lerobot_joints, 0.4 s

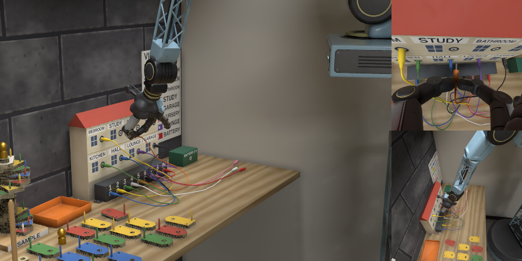R joints 1 62 -11 102 42 -13 69, 794 -203 201, 40 -35 -85, -47 -87 13, 3, tips 0 -16 159, 30 126 155, 0 10 160, -30 126 155. Torso joints 826. Base. Camera 234 1792 709, 17 -96 -23, -98 -17 0
{"j1.pos": 1.0, "j2.pos": 62.3, "j3.pos": -11.1, "j4.pos": 102.0, "j5.pos": 41.7, "j6.pos": -13.3, "j7.pos": 69.5, "grip.pos": 2, "thumb_x.pos": 0.0, "thumb_y.pos": -15.6, "thumb_z.pos": 158.6, "index_x.pos": 30.3, "index_y.pos": 125.9, "index_z.pos": 155.0, "middle_x.pos": 0.0, "middle_y.pos": 10.5, "middle_z.pos": 160.5, "ring_x.pos": -30.3, "ring_y.pos": 126.0, "ring_z.pos": 155.4, "t1.pos": 825.8, "forward.pos": 0.0, "left.pos": 0.0, "turn_left.pos": 0.0}

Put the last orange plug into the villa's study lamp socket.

{"j1.pos": -0.2, "j2.pos": 63.5, "j3.pos": -13.2, "j4.pos": 98.8, "j5.pos": 43.4, "j6.pos": -10.5, "j7.pos": 68.8, "grip.pos": 0, "thumb_x.pos": 0.0, "thumb_y.pos": 1.4, "thumb_z.pos": 146.3, "index_x.pos": 30.3, "index_y.pos": 125.9, "index_z.pos": 155.0, "middle_x.pos": 0.0, "middle_y.pos": -16.3, "middle_z.pos": 141.3, "ring_x.pos": -30.3, "ring_y.pos": 126.0, "ring_z.pos": 155.4, "t1.pos": 825.7, "forward.pos": 0.0, "left.pos": 0.0, "turn_left.pos": 0.0}
